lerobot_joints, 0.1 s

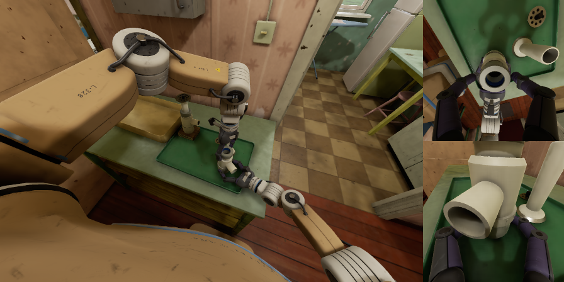R joints 25 1 -42 49 -33 13 92, 428 89 25, 36 90 -26, 93 -37 0, 53, tips 0 -34 145, 0 35 146. L joints 99 1 -113 73 -70 15 -33, 429 95 146, 0 0 -100, 96 -28 0, 65, tips 0 41 146, 0 -40 146. Torso joints 560. Base. Head 21 50. Camera 91 28 625, 59 23 -77, 36 -93 0
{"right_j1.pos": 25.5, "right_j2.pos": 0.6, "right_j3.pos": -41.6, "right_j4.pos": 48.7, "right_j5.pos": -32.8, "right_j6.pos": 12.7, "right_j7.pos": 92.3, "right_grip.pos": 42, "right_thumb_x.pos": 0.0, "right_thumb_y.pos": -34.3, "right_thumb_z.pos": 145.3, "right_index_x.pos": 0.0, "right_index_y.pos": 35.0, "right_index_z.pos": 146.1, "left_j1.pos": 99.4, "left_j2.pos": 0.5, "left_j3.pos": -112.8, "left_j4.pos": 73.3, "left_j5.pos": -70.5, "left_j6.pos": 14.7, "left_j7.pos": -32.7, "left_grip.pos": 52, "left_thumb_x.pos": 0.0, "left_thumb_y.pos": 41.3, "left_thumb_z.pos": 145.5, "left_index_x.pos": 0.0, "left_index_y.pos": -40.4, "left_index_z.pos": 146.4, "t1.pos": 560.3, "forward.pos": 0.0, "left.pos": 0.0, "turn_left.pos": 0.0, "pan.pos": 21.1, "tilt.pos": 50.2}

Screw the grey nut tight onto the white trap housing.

{"right_j1.pos": 25.3, "right_j2.pos": 0.7, "right_j3.pos": -41.5, "right_j4.pos": 49.3, "right_j5.pos": -32.9, "right_j6.pos": 12.4, "right_j7.pos": 92.4, "right_grip.pos": 30, "right_thumb_x.pos": 0.0, "right_thumb_y.pos": 1.5, "right_thumb_z.pos": 131.5, "right_index_x.pos": 0.0, "right_index_y.pos": -16.3, "right_index_z.pos": 121.3, "left_j1.pos": 99.0, "left_j2.pos": 0.4, "left_j3.pos": -111.8, "left_j4.pos": 72.7, "left_j5.pos": -71.7, "left_j6.pos": 14.4, "left_j7.pos": -1.8, "left_grip.pos": 52, "left_thumb_x.pos": 0.0, "left_thumb_y.pos": 41.5, "left_thumb_z.pos": 145.5, "left_index_x.pos": 0.0, "left_index_y.pos": -40.6, "left_index_z.pos": 146.4, "t1.pos": 559.0, "forward.pos": 0.0, "left.pos": -0.2, "turn_left.pos": 0.0, "pan.pos": 21.1, "tilt.pos": 50.2}
